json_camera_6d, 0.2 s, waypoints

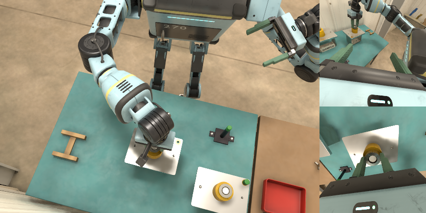R -17 130 855, -4 40 92, -98 -21 5, 41. L 312 -188 822, -90 39 18, -33 -90 28, 110. Base. Camera 1036, 4 -39 -92
{"right": {"position": [-0.017, 0.130, 0.855], "rotation": [-0.215, 0.893, -0.395, -0.976, -0.211, 0.053], "gripper": 0.041}, "left": {"position": [0.312, -0.188, 0.822], "rotation": [-0.274, -0.195, -0.942, -0.332, -0.900, 0.283], "gripper": 0.110}, "base": [0.000, 0.000, 0.000]}

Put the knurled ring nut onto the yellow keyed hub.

{"right": {"position": [-0.018, 0.130, 0.855], "rotation": [-0.654, 0.685, -0.319, -0.755, -0.610, 0.240], "gripper": 0.031}, "left": {"position": [0.311, -0.188, 0.822], "rotation": [-0.274, -0.195, -0.942, -0.332, -0.900, 0.283], "gripper": 0.110}, "base": [-0.001, 0.000, -0.001]}
